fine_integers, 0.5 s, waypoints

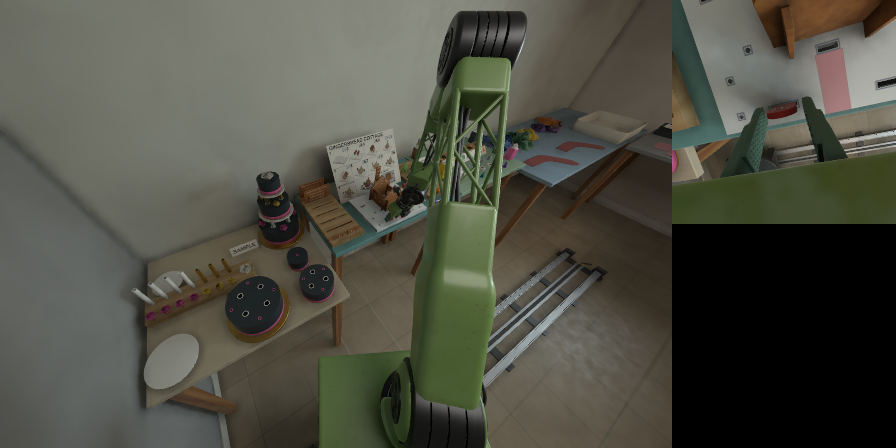R 773 -124 886, 32 16 -93, 44 -90 0, 46. Base. Camera 21 189 1633, 70 -5 -71, -7 -100 0
77252,-12427,88571,-29328,-6849,-5459,4592,0,0,0

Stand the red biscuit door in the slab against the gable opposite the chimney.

77293,-12436,88632,-29194,-6825,-5876,4592,-2,6,1
